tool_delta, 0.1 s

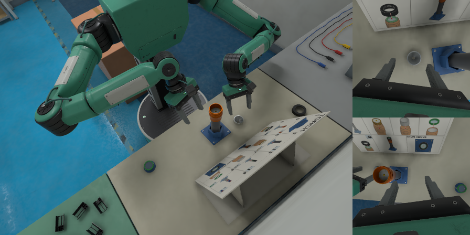R -37 650 426, 30 91 -27, -68 1 -74, 64. L 152 799 530, 11 92 -37, -96 0 -29, 73. Base. Camera 868, -13 84 53, 99 15 0

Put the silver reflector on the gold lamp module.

R472545513495498510503 L501509512499501502500 B500500500
